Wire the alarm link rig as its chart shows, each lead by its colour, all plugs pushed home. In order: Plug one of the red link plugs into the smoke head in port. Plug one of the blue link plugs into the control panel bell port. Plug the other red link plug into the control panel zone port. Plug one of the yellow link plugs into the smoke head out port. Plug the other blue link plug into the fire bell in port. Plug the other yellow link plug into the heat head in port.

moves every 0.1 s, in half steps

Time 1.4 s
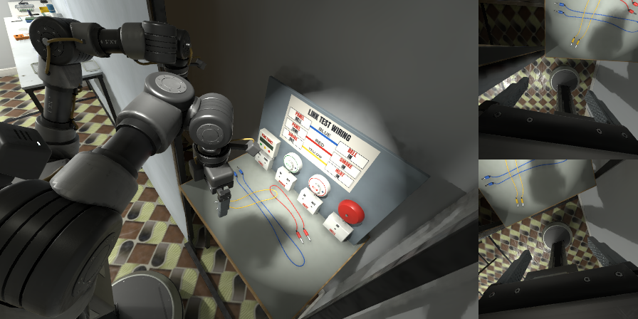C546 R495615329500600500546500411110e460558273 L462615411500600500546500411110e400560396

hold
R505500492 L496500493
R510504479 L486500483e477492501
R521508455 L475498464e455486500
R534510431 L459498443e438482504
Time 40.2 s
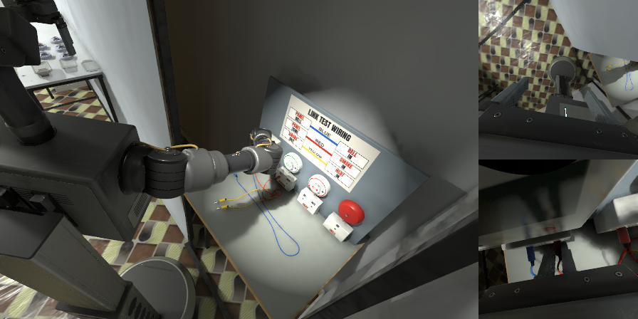C546 R556732466536589528561500421013e538643390 L370579423500600500599500487110e318520381

hold
hold
hold
R497496499
R495488496
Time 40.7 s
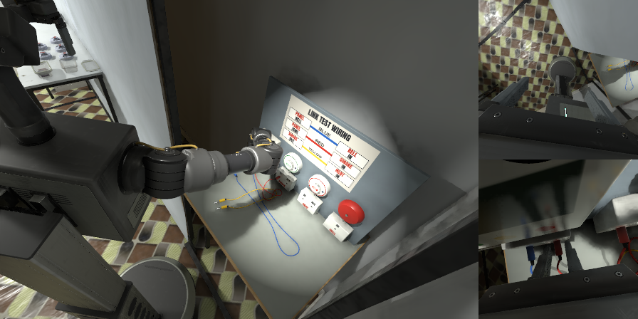C546 R556732465536589528561500421026e538643390 L370579422500600500599500487110e318520381

R485480488498496501500
R473474477496486505500
R457476463489466509500
R445482447483446514500
R437490438476428515500e534468464
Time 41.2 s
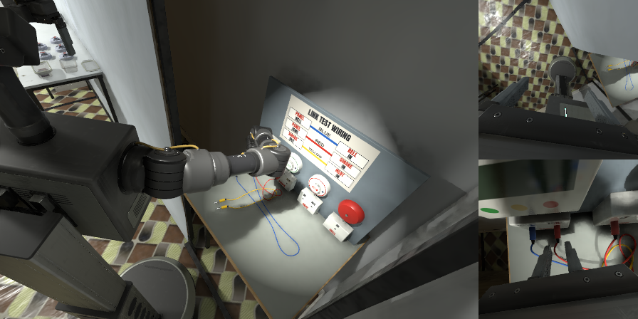C546 R548727459526592528576499435026e544639384 L370579422500600500599500487110e318520381

R435492435472416516500
R437494436472412511500
R437494436477408508500
R436496434484406505500
R436496434491406504500
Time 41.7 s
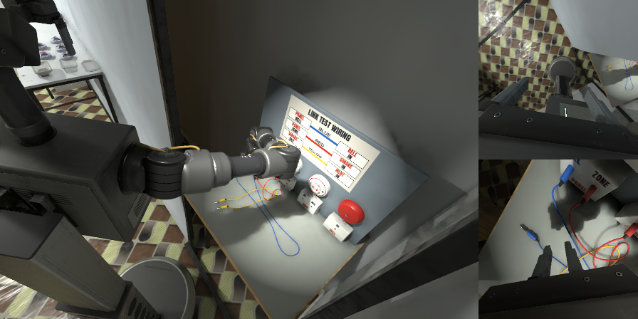C546 R533725443501598519600499503026e550633377 L370579423500600500599500487110e319520381

R439498435497406502500
R439500435498404501500e516482473
R439502435498406501500
R439502435499408503500
R439504435502408506500
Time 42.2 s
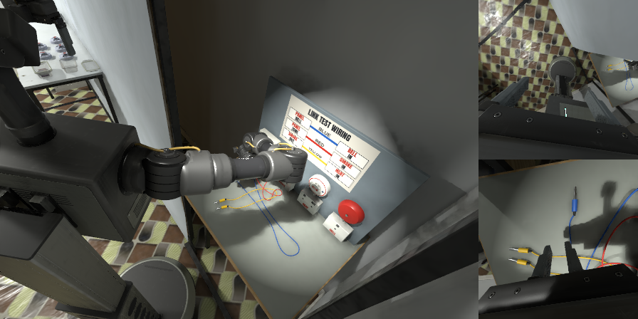C546 R518725427487598512568500573026e553630371 L370579422500600500599500487110e319520381

R439506435503408512500
R439508435503410519500
R440510436503412527500
R448514445503414534500
R463518457501418535500
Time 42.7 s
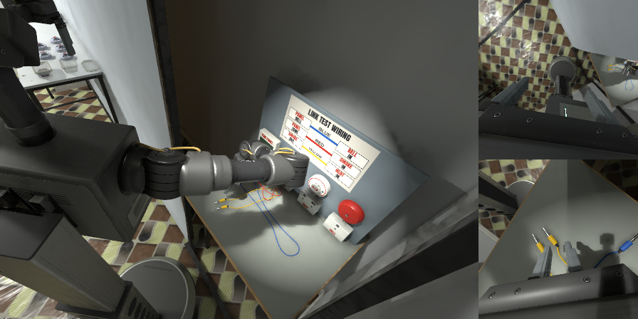C546 R504727413469595499505502600026e554631368 L370579422500600500599500487110e319520381

R481518474499432532500e484512534
R495516489496450524500
R503510501497470514500
hold
hold
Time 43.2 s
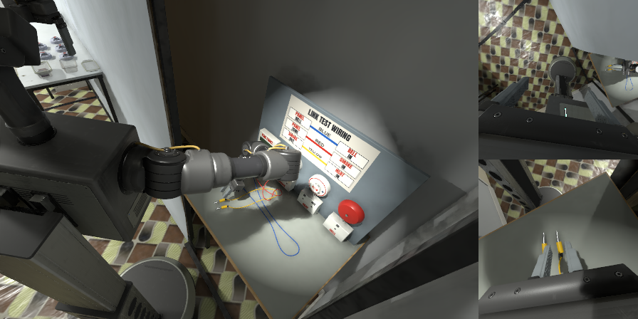C546 R501731409454587480461500592026e550634375 L370579423500600500599500487110e318520381

R500500500500500500500
R500500500
hold
R500502500
R500518500500498500500
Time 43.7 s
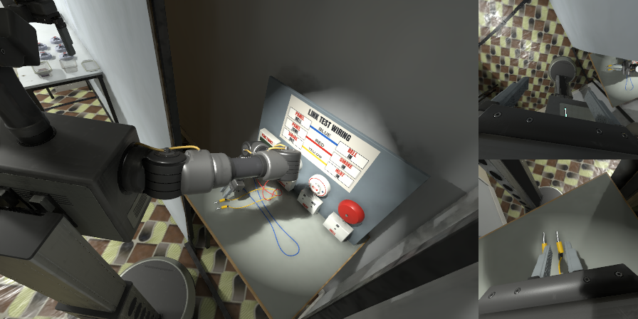C546 R501731409454587480460500592026e550634375 L370579422500600500599500487110e318520381

R501536497500496500500
R500550496500496500500
R501552497500496500500
R502544499
R500530500
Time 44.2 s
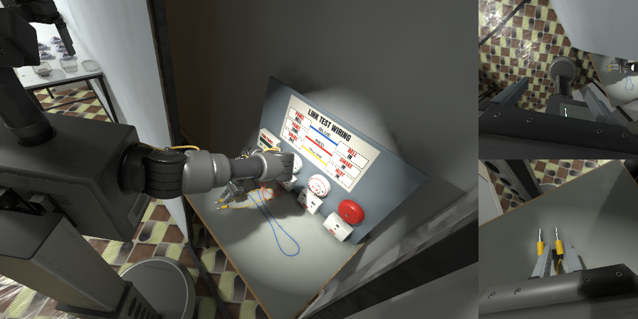C546 R501740408454586479458500591026e547640378 L370579422500600500599500487110e318520381

R500516500
hold
R499500498
R500498500500500500474
hold
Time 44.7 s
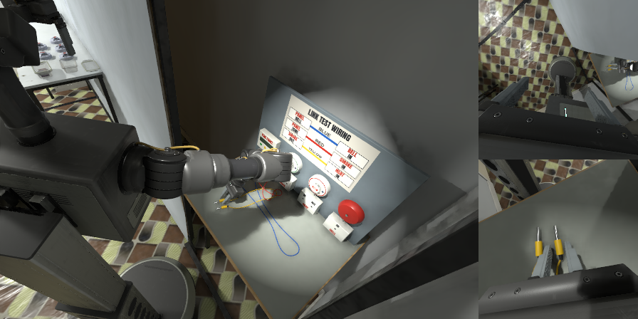C546 R502743408455587479458500591026e546641379 L370579422500600500599500487110e319520381

hold
hold
hold
hold
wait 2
R499490498
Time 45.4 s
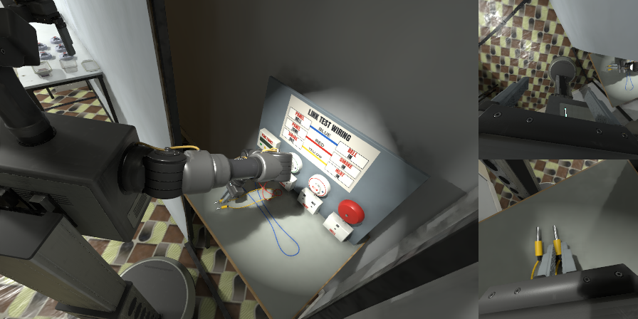C546 R502743408455586479458500591013e546641379 L370579422500600500599500487110e319520381

R499478498
R504454500501504497500
R513440501501510494500
R534434509503528486500
R555444512503548479500
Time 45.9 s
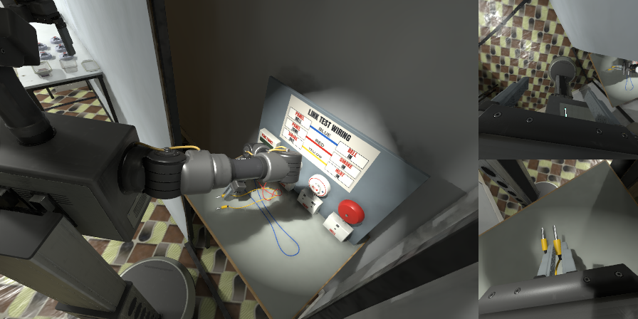C546 R506731409458590485469501595013e551634373 L369579423500600500599500487110e318520381

R574460515504572469500
R579476516501586464500
R579484516497592466500e520470454
R579488516496598472500
R577490512497600481500
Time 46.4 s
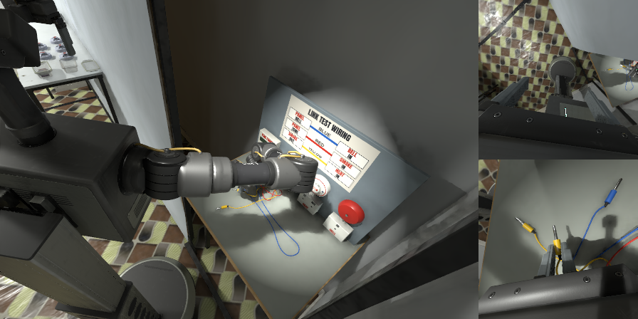C546 R523726412479598506535502594013e557626360 L370579422500600500599500487110e319520381

R576494511498602489500
R576496511498602497500
R577498510499604498500
R579500511500604500500
R577504510502602499500
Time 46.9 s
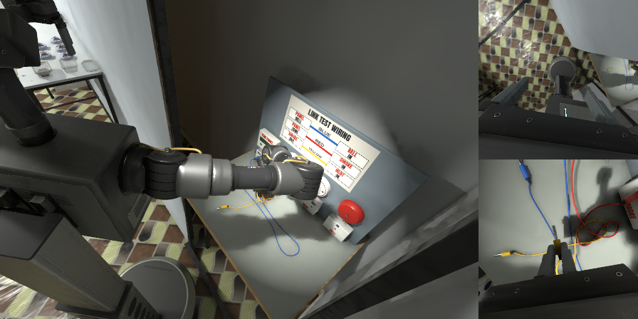C546 R544725415495599516597500525013e559625353 L370579422500600500599500487110e319520381

R577508512511600498500
R576512511517600494500
R577516512525598491500e502500485
R576518515530592488500
R579520523532586484500
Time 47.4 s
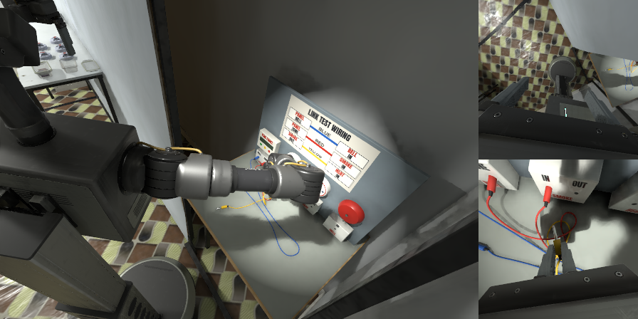C546 R563729419520594528584498446013e559626350 L370579422500600500599500487110e319520381

R572522527529574482500
R556518528521552484500
R540514525513534487500
R520506516507516493500
hold
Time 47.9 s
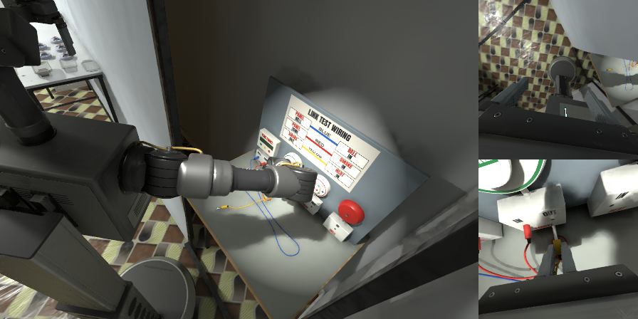C546 R574732424539587530561500421013e557632354 L370579423500600500599500487110e319520381

hold
R499500498
hold
hold
R504500502
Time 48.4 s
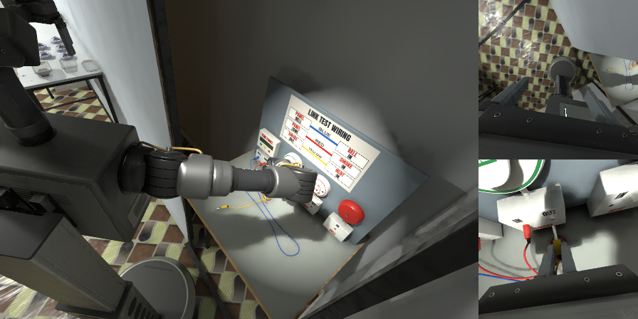C546 R574733424539587530561500421013e557632354 L370579422500600500599500487110e319520381

R509498506
R515496512
R519498514
R521500518
R525500520
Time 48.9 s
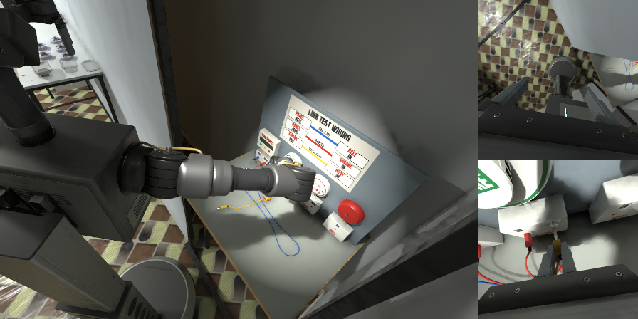C546 R578732427539587530561500421013e557632356 L370579422500600500599500487110e319520381

R530498524
R532498524
R531498523
R531498523
hold
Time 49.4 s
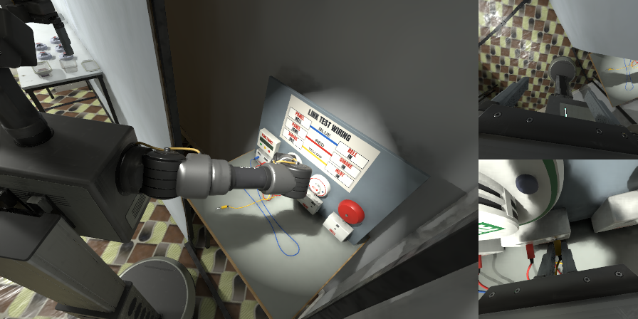C546 R582732430538588529562500421013e556634360 L369579422500600500599500487110e319520381

R520498513504502495500
hold
hold
R507496503
R499496498
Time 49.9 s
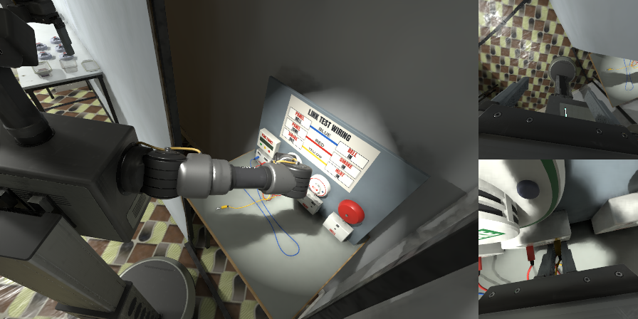C546 R582732431539587530561500421013e556634360 L369579422500600500599500487110e319520381

hold
hold
R499496498
hold
hold
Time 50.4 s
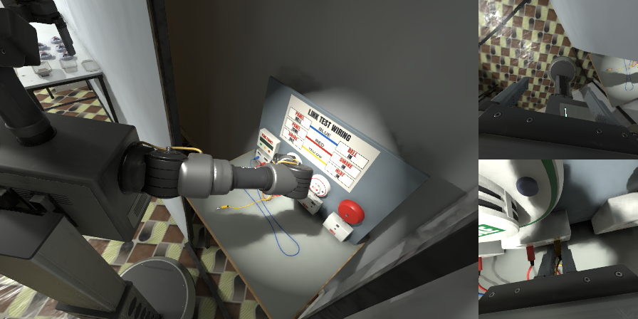C546 R582732431539587530561500421013e556634359 L370579423500600500599500487110e319520381

R499498498500500500513
hold
hold
hold
hold
hold
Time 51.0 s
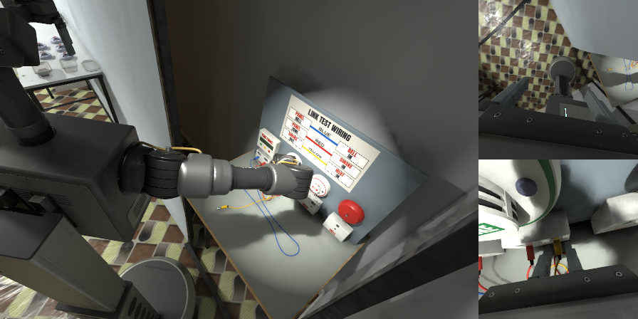C546 R582732430539587530561500421026e556634359 L370579422500600500599500487110e319520381

R497496499
R495488496
R485480495500498500500
R472474497500494500500
R447474506500482500500
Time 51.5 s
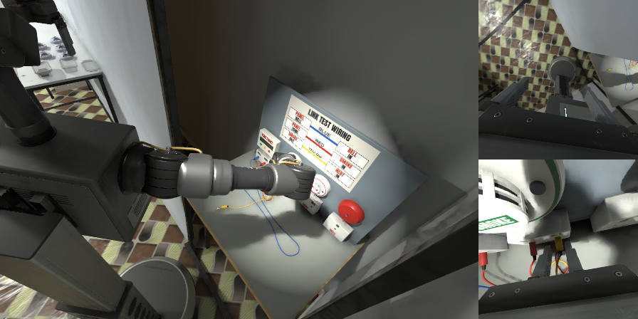C546 R580730430539587531562500421026e557632357 L370579422500600500599500487110e319520381

R424478515500466500500e506482491
R401484528500450500500
R390486535500440500500
R387488539500432500500
R388492543500428500500
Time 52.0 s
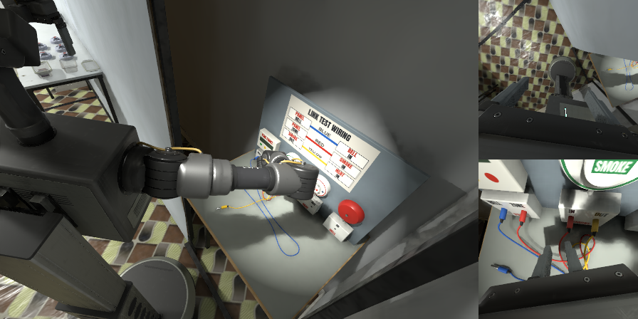C546 R559725435526587543585500448026e558629355 L370579422500600500599500487110e319520381

R390496544500428500500
R391500541501430502500
R388504541501428502500e487512539
R387508539500428500500e484512546
R397514535500430500500e480518553
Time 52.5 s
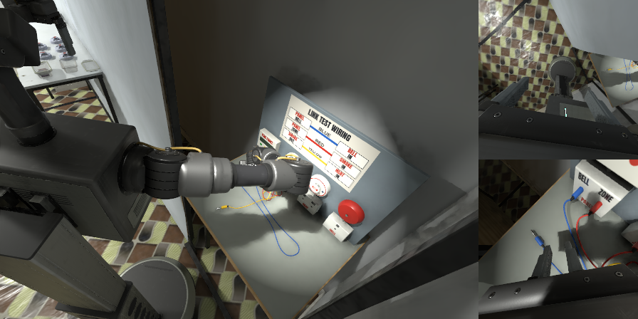C546 R529725447494587550599500513026e555632363 L370579422500600500599500487110e319520381

R415524531500434500500e479518552
R445526526500446500500
R472524520500462500500
R494516509498478501500
R501508502
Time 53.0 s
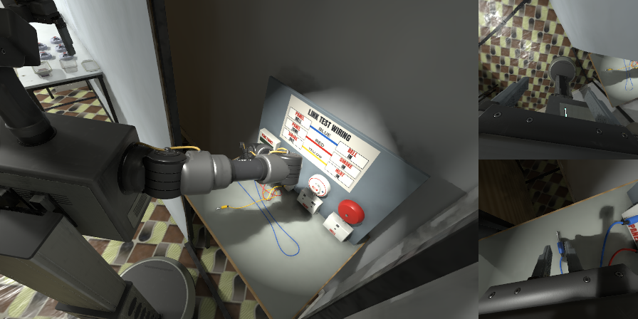C546 R517731452475587543586500551026e551636373 L370579423500600500599500487110e319520381

hold
hold
hold
R498518501
R500536500
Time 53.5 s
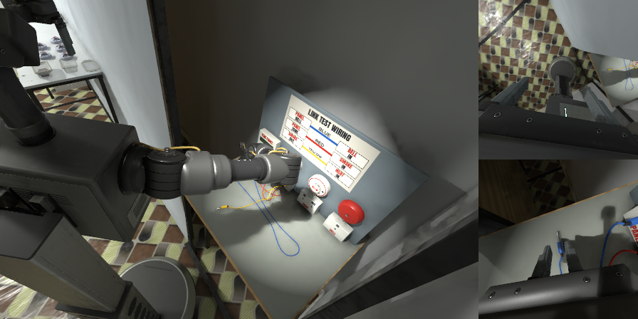C546 R517731452474587543586500552026e550636373 L369579422500600500599500487110e319520381

R499552498
R502552499
R499544498
R500530500
R499514498
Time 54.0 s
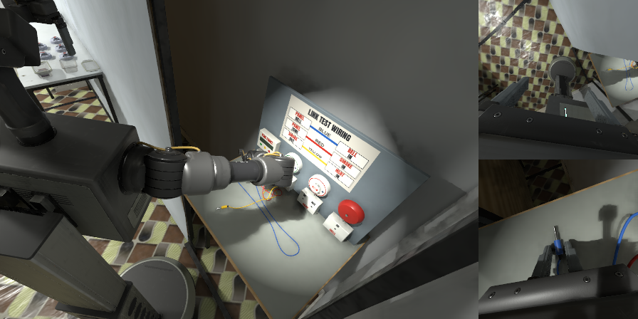C546 R517743452474587542585500552026e547643375 L370579422500600500599500487110e319520381

hold
hold
R500500500502500499474
hold
R500500500
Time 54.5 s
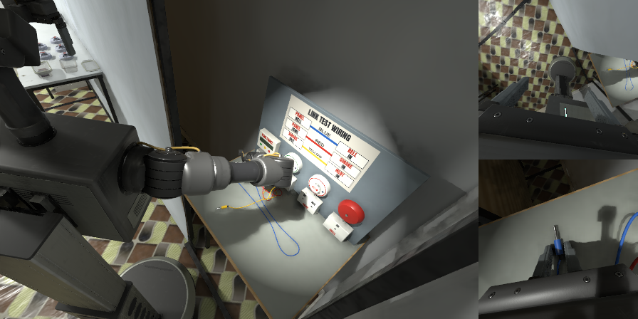C546 R517743452474587543585500552016e547643375 L370579422500600500599500487110e319520381

hold
hold
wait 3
R500490500
R499478498
R501456497500502500500
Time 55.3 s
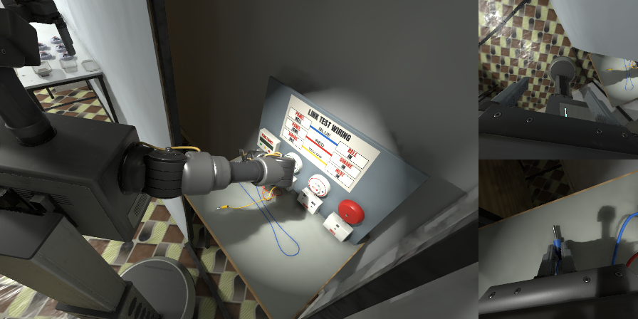C546 R517741452474587543586499552013e548642375 L370579423500600500599500487110e319520381

R506440491498504501500
R525434477498512501500
R545442459501520502500
R571458436500530500500
R586472416500536500500
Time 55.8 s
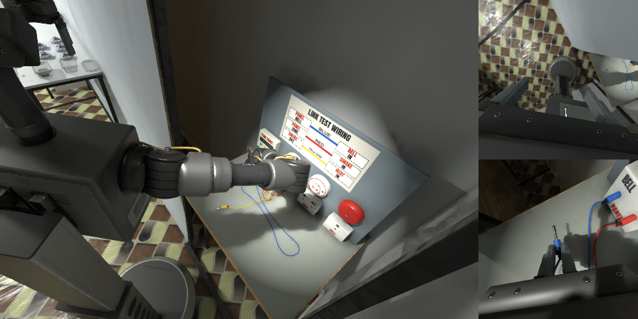C546 R527727443482587546593500537013e555633363 L369579423500600500599500487110e319520381

R597482407500540500500
R598488401500540500500
R597490400500540500500
R598492397500540500500
R594494395500540500500
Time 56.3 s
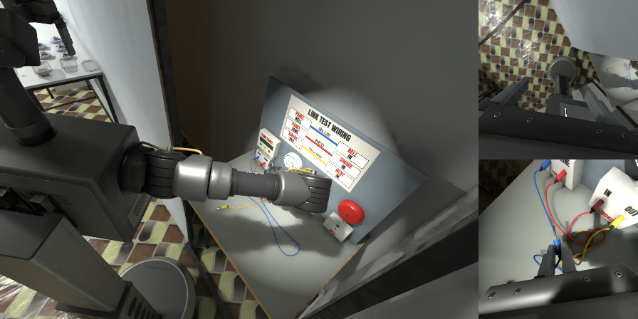C546 R549725421497587550600500507013e561622340 L370579422500600500599500487110e319520381

R593496393500540500500
R594498390500540500500
R594500390500540500500
R594502390500540500500
R595502392502542499500
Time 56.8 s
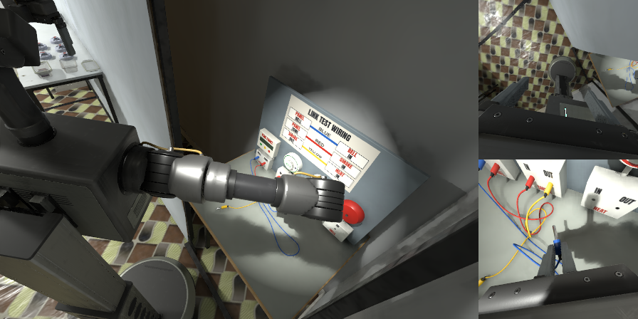C546 R572724394513587548596500473013e561611326 L370579422500600500599500487110e319520381

R597504395502540499500e496478467 Le498500501
R598506401500540500500
R604510407500540500500
R606514410499538498500
R609518421499536498500
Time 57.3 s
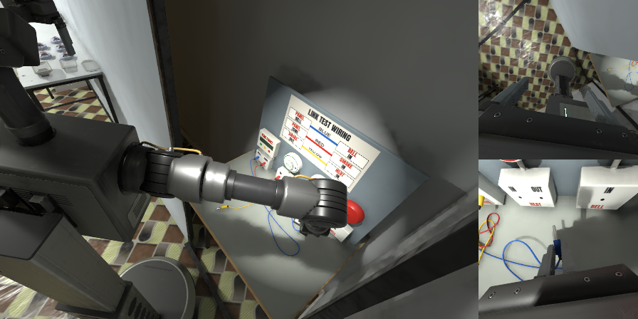C546 R596726370528587541582500443013e560608322 L370579422500600500599500487110e318520381

R608518431499536498500
R596520457500534500500
R585522481500532500500
R560520504500524500500
R537516514499516498500
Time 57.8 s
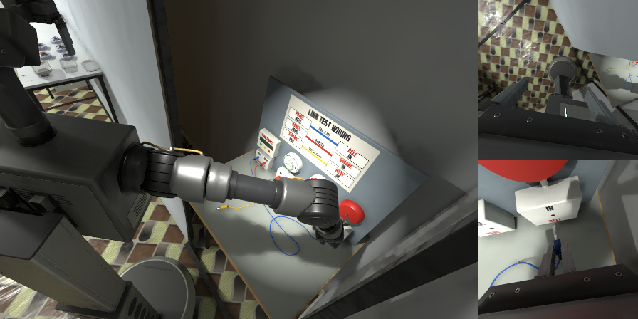C546 R620732361539587532563501422013e561617328 L370579422500600500599500487110e318520381

R516508514
hold
hold
hold
hold
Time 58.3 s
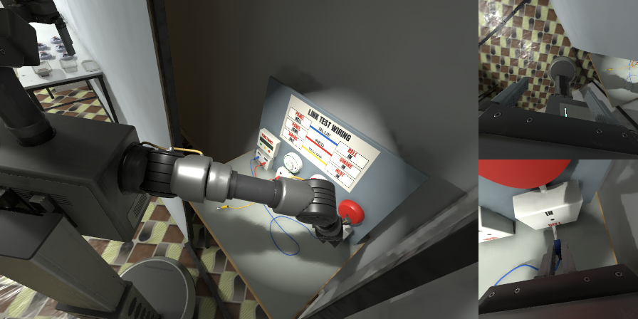C546 R621732362540586531561500421013e561619330 L370579422500600500599500487110e318520381

R505500504
R509500506
R514498510
R516498514
R522498516
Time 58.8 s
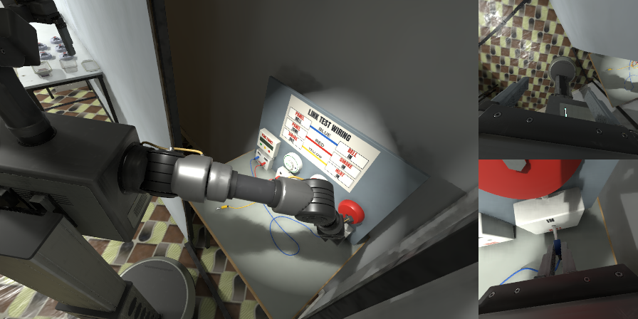C546 R624732364540587531561500421013e561621331 L370579422500600500599500487110e318520381

R525500520
R530498524
R530498524
R531498523
R531498523
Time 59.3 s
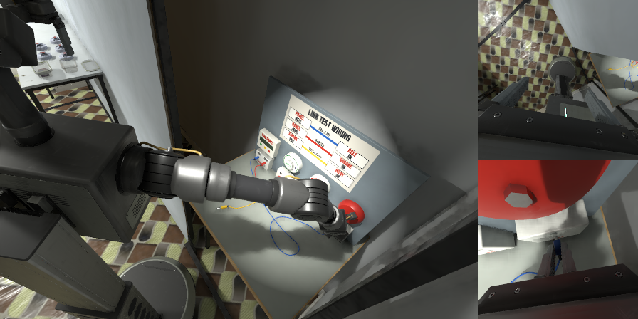C546 R628732368538588529561500421013e560625335 L369579422500600500599500487110e319520381

hold
hold
hold
hold
R507496503
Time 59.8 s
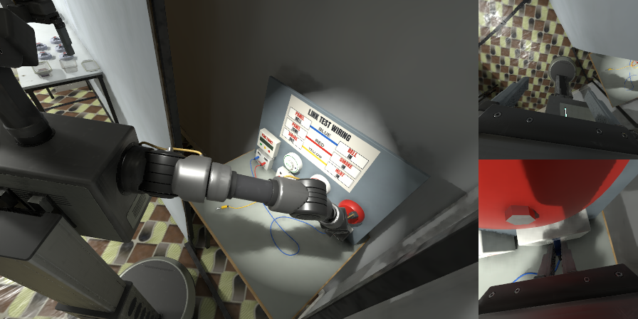C546 R630733369538588530561500421013e560627336 L369579422500600500599500487110e319520381

R499496498
R498496497
hold
hold
R497496499
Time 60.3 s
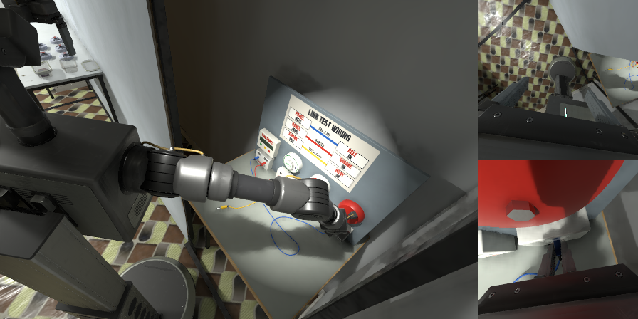C546 R630733369540587530561500421013e560625335 L370579422500600500599500487110e319520381

hold
R497496499500500500513
hold
hold
hold
R496496498
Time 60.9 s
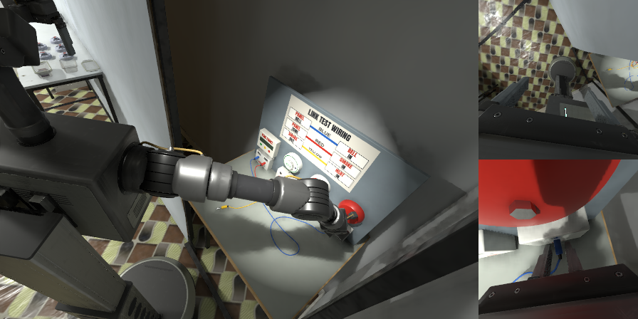C546 R629732368540587530561500421026e560625335 L369579422500600500599500487110e318520381

R495490496
R483482496498494501500
R461474499494482506500
R429474508488462510500
R398480518479442516500
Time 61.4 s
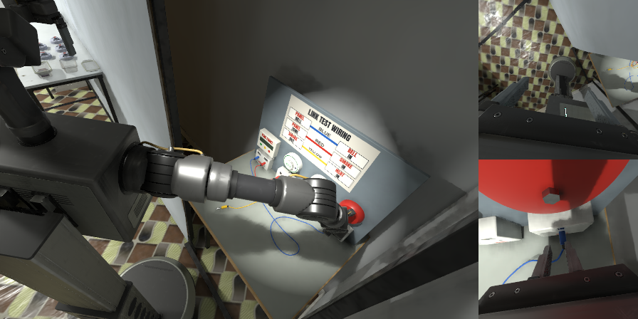C546 R624728368535588531567499426026e561617330 L370579422500600500599500487110e319520381

R374488529475426516500
R359492536472416516500
R353494537474414512500
R349494539478412510500
R350494537484412505500
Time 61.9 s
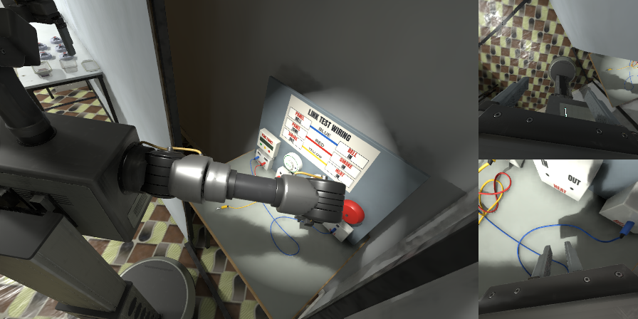C546 R593726375507597525598498480026e561611326 L370579422500600500599500487110e319520381

R351496538492412503500
R353498537497412502500
R352500540499412503500
R356502538499414503500
R356502538499414503500
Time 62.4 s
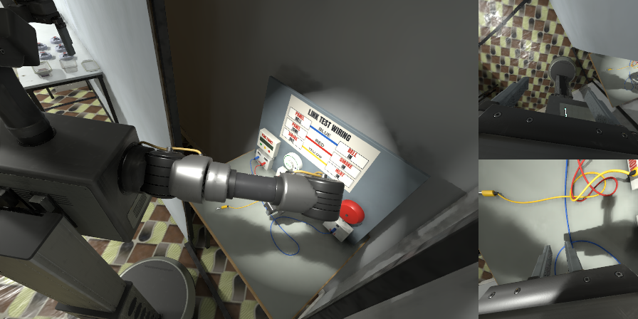C546 R554725385488598517581500558026e561613330 L370579422500600500599500487110e319520381

R356504538500414504500
R357506537504414509500e499542565
R356508535505416516500
R361508535505418523500
R374512529504420528500
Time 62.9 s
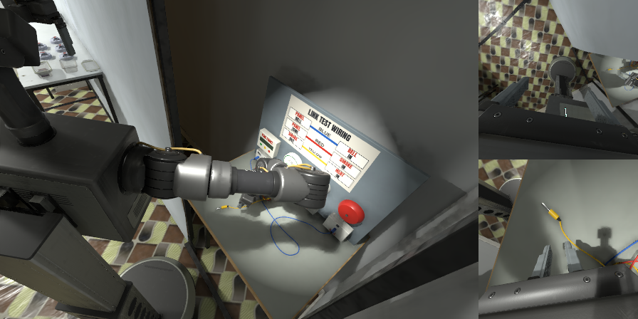C546 R522726394473596507529501596026e560623346 L370579422500600500599500487110e319520381

R400516526502422532500
R435520520499432529500
R471518514498450523500
R493512507500470514500
R501504502500486507500
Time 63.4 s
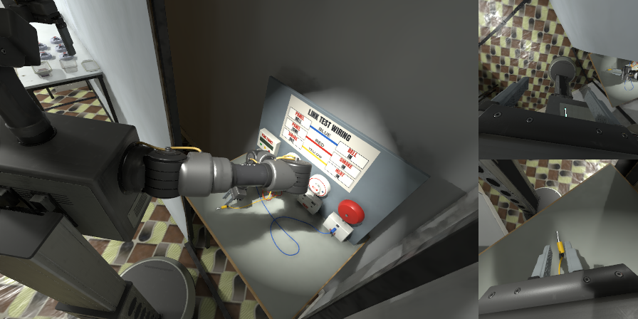C546 R504730399453587487473500596026e555633362 L370579423500600500599500487110e319520381

hold
hold
R500500500
R500504500
R500520500
